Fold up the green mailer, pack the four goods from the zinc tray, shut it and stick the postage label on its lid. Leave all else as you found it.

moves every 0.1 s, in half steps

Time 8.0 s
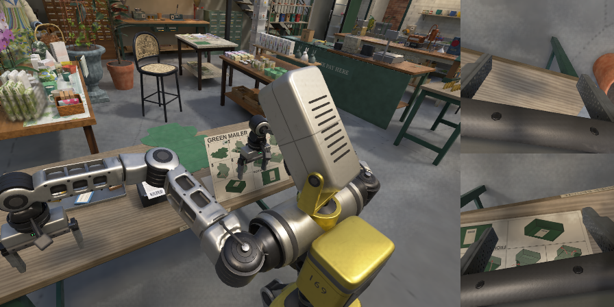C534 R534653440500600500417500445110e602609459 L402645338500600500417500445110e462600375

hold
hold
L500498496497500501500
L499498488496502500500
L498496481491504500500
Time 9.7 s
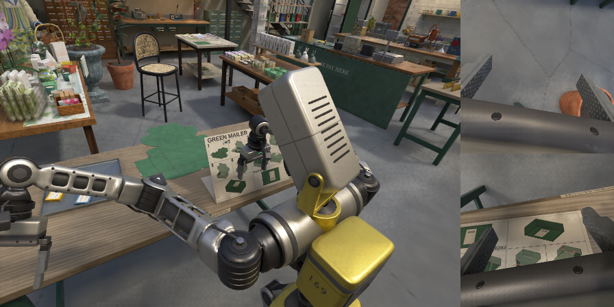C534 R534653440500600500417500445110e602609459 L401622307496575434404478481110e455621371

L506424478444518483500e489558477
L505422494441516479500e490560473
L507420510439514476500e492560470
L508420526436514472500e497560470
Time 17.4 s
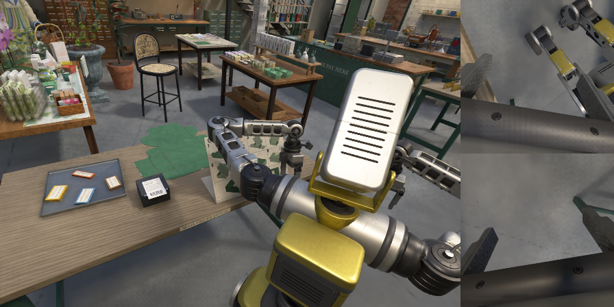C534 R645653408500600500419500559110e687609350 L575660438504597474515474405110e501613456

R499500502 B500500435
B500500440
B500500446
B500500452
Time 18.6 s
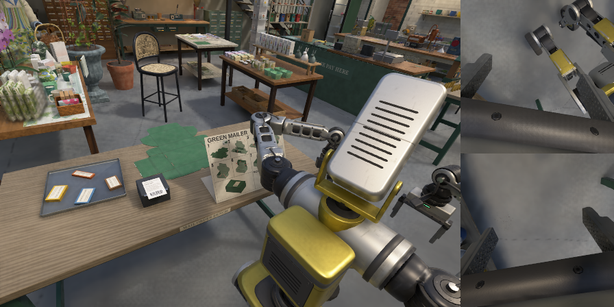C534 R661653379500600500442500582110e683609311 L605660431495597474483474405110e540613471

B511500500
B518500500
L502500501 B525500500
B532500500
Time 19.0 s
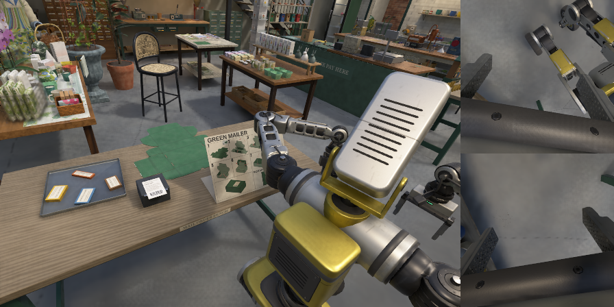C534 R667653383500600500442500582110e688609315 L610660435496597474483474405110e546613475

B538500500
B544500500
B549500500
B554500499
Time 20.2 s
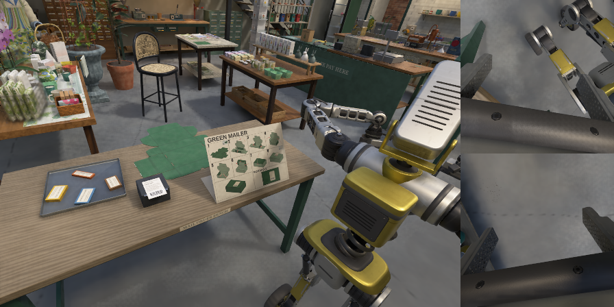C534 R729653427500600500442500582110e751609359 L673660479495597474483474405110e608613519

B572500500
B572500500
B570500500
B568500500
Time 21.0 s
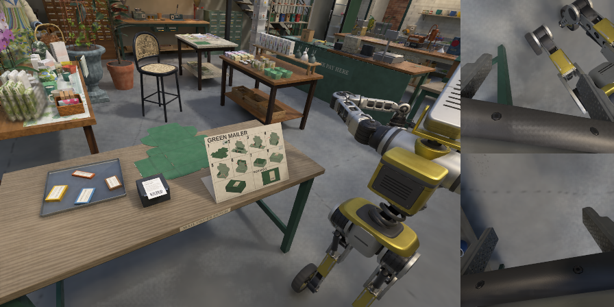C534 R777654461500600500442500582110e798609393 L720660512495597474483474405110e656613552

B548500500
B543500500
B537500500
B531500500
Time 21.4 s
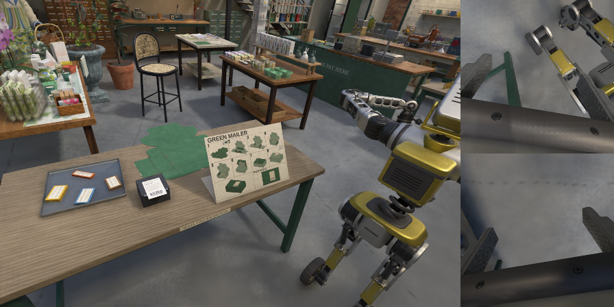C534 R792654472500600500442500582110e814609404 L736660523495597474483474405110e671613563

B524500500
B517500500
B511500500
hold
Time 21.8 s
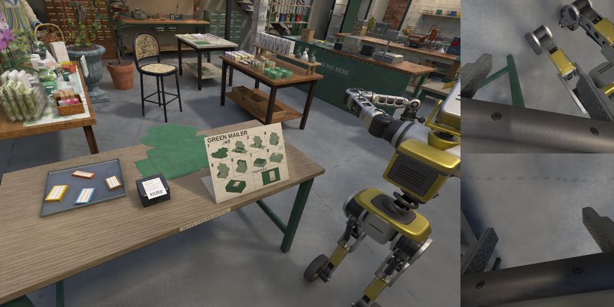C534 R799653476500600500442500582110e820609408 L743660528495597474483474405110e678613568

hold
hold
hold
hold
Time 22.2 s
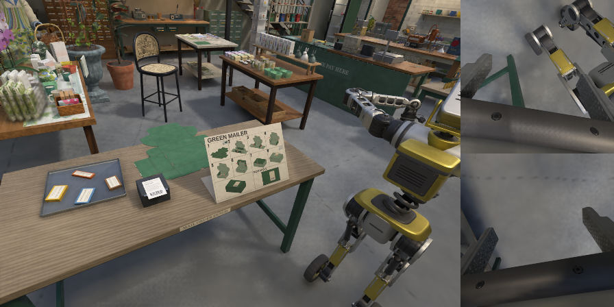C534 R799653476500600500442500582110e820609408 L743660528495597474483474405110e678613568

hold
B502500504
B506500510
B512500518
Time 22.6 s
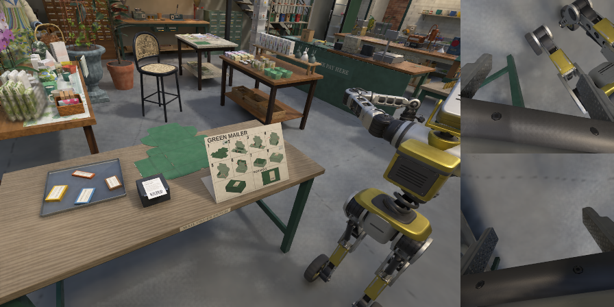C534 R799653478500600500441500581110e822609410 L742660529496597474485474405110e677613568

B517500525
B521501532
R499500502 B525501538
B529501545
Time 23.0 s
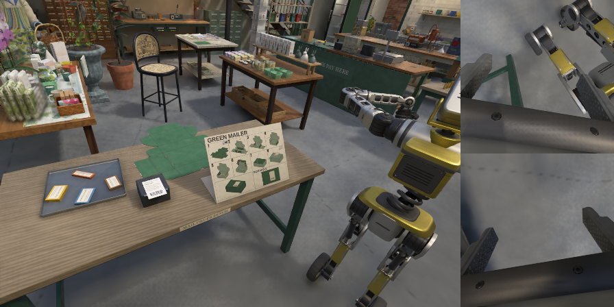C534 R802653492500600500434500575110e831609427 L741660537498597474493474404110e673613571

L499500502 B533501551
B537502557
B541503562
B544503567
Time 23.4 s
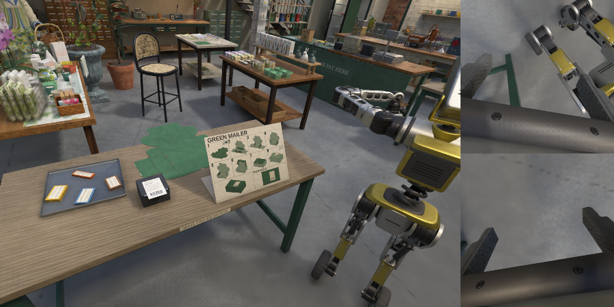C534 R804653518500600500422500563110e843609458 L736660552503597474510474404110e663613574

R499500502 B546503571
B548503575
B550504578
B552504580
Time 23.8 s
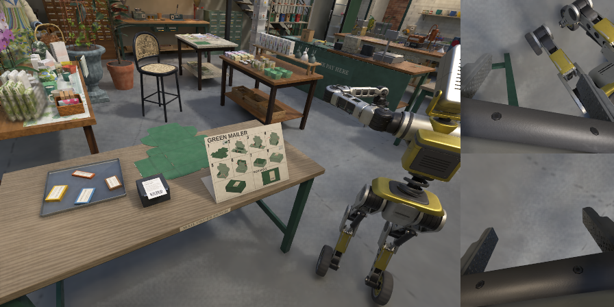C534 R800653552500600500410500544110e852609503 L726660570508597475531474409110e650613575

B554504582
L498500499 B554504584
B555504585
B555504584
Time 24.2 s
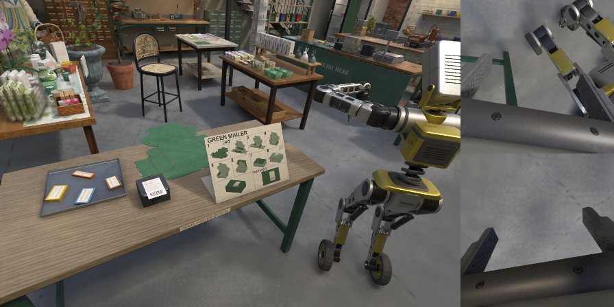C534 R787653589500600500402500521110e849609554 L711660588514597478553474419110e636613573

B554504584
B553504583
R498500499 B552504581
B551504578
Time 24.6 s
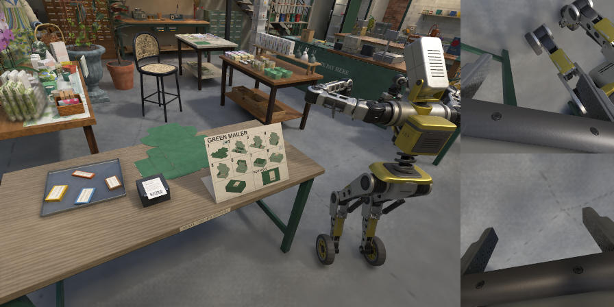C534 R765653620500600500400500496110e834609602 L691660600519597482571474435110e623613567

B549504574
B546503571
B543502567
B540502562
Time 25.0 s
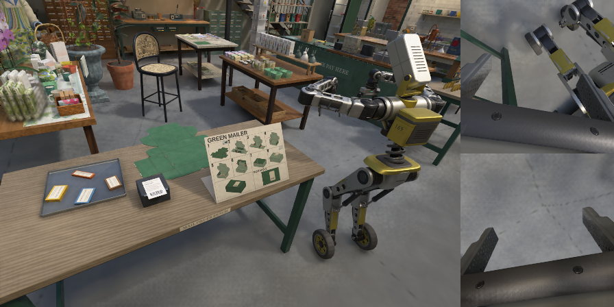C534 R740653643500600500403500474110e811609639 L672660607523597487584474452110e612613560

B537502557
B533502551
L500500500 B529501545
L502500501 B525501539
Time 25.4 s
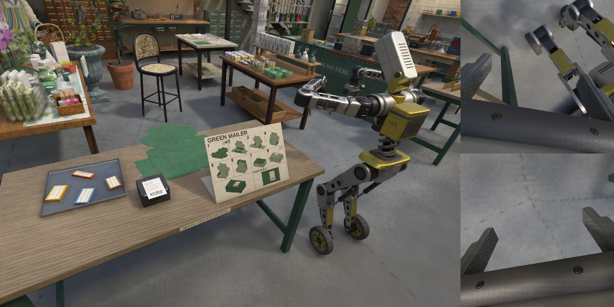C534 R719653655500600500409500459110e790609663 L658660609524597491590474465110e606613554

R503500499 B521501532
B516500525
B511500518
B507500510
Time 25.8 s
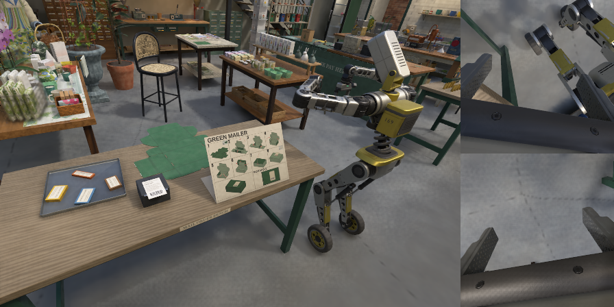C534 R708654660500600500412500452110e778609674 L651660610525597492593474473110e603613550

R502498501
B504500500
L502500501 B510500500
B518500500
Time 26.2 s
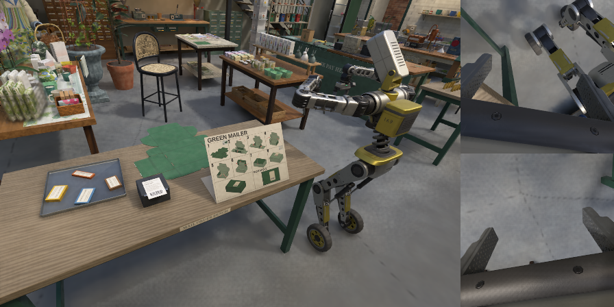C534 R707653662500600500412500452110e776609676 L649660611525597493593474473110e602613552

B525500500
B531500500
R500502500 B537500500
B543500500
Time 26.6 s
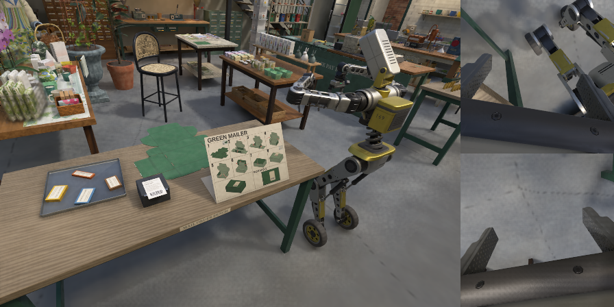C534 R700653673500600500412500452110e770609687 L643660623525597493593474473110e596613563

B548500500
B553500499
B557500499
B561500500
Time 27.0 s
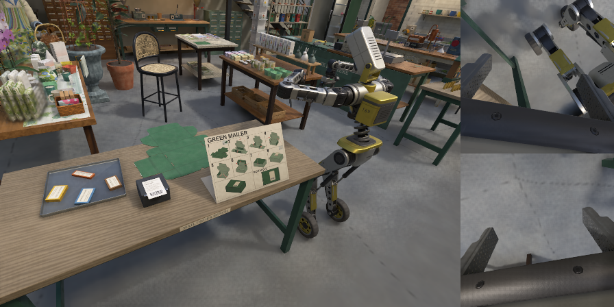C534 R690653693500600500412500452110e760609707 L632660643525597493593474473110e585613583

B565500500
B568500499
B570500499
B571500500
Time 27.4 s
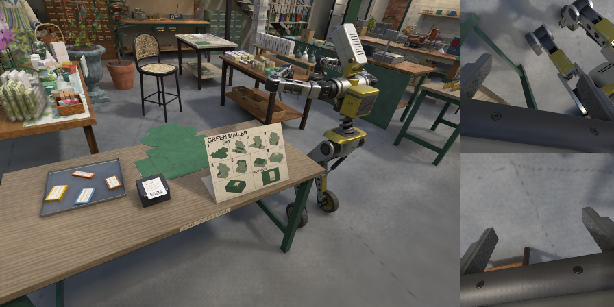C534 R676653719500600500412500452110e746609732 L618660668525597493593474473110e571613609

B573500500
B573500499
B573500499
B572500500
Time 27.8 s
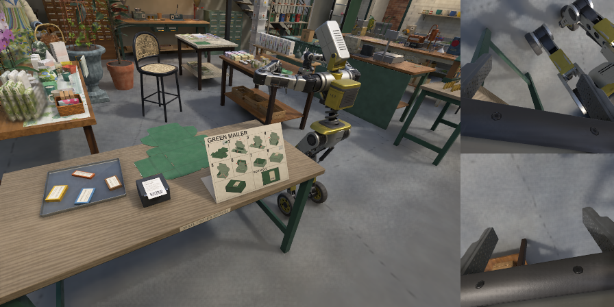C534 R661654746500600500412500452110e731609760 L603660696525597492593474473110e556613637

B571500500
B569500499
B566500499
B563500500
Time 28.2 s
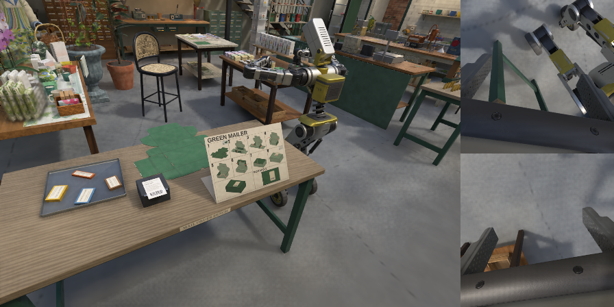C534 R646654773500600500412500452110e716609786 L589660723525597492593474473110e541613663

B559500500
B555500499
B550500499
B545500500
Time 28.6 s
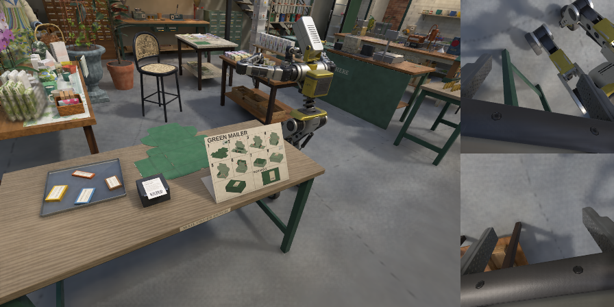C534 R635654794500600500412500452110e705609807 L577660744525597492592474472110e530613685

B540500500
B534500500
B527500500
B521500500
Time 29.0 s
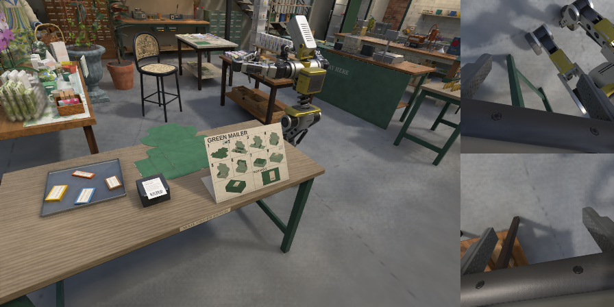C534 R628654808500600500412500452110e698609821 L570660758525596492592474473110e522613698

B514500500
B508500500
hold
hold
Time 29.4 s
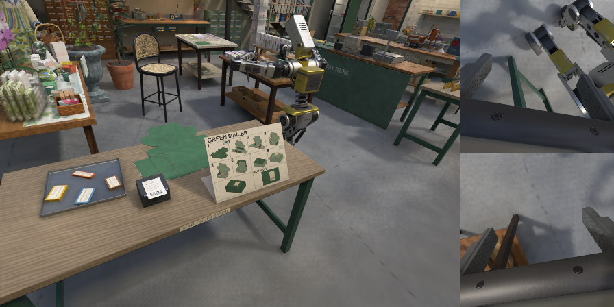C534 R626654811500600500412500452110e696609824 L568660761525597492593474472110e520613702

hold
hold
hold
B501500502
B504500506
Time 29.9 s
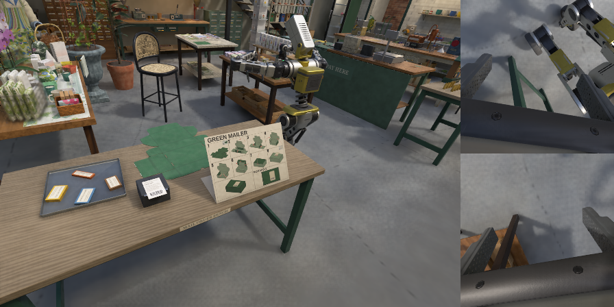C534 R626653811500600500412500452110e696609824 L568660761525597492593474473110e521613701

B509500513
B514500521
B518501528
R498500499 B522501535
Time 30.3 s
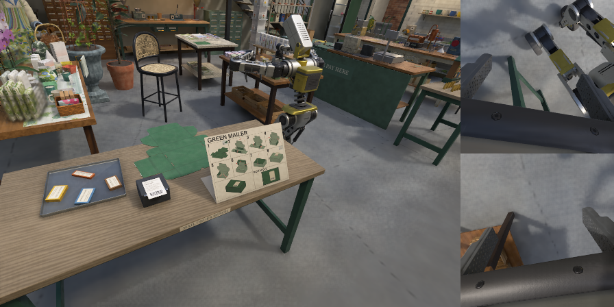C534 R617653814500600500415500447110e686609831 L563660761525597494594474478110e519613699

L498500499 B526501541
B530501547
B534501553
B538502559
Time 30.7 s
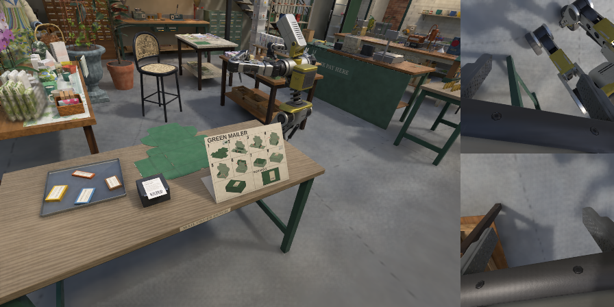C534 R597653819500600500423500436110e663609846 L550660759526597498596474491110e515613691

B541503564
B544503568
R498500499 B546503572
L501500498 B548503576
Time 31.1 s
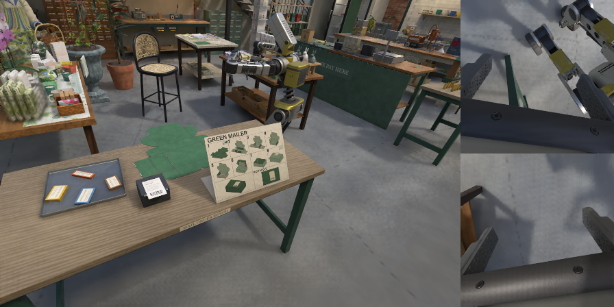C534 R566653822500600500438500422110e625609861 L532660753526597503596474511110e512613680

B550504579
B552504581
B553504582
B554504584
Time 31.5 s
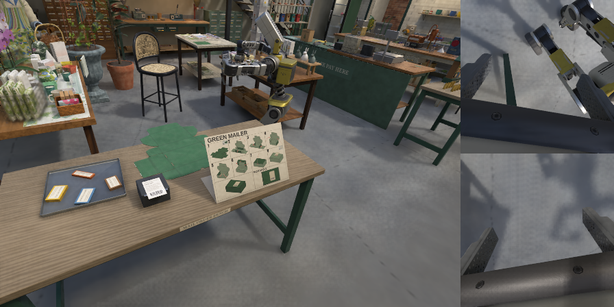C534 R529653816500600500459500409110e576609869 L513660742524597509590474534110e511613666

B554504585
R499500497 B554504585
B554504584
B553504582
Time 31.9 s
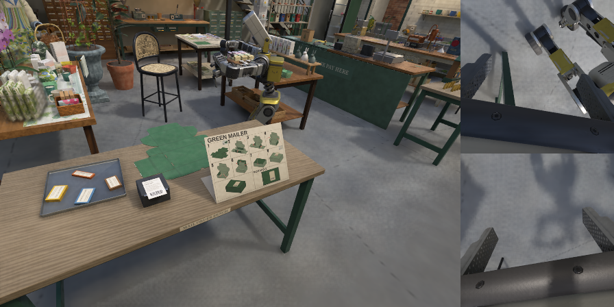C534 R492653801500600500483500401110e525609864 L496660725521597515579474556110e514613651

B552504580
B550504578
R500500500 B548503576
B545503572
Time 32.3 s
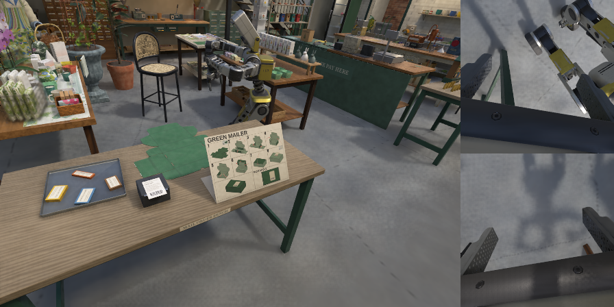C534 R463654779500600500507500400110e480609849 L485660706517597520564474573110e519613638

L500500500 B543503567
B540502562
B537502558
B533502552
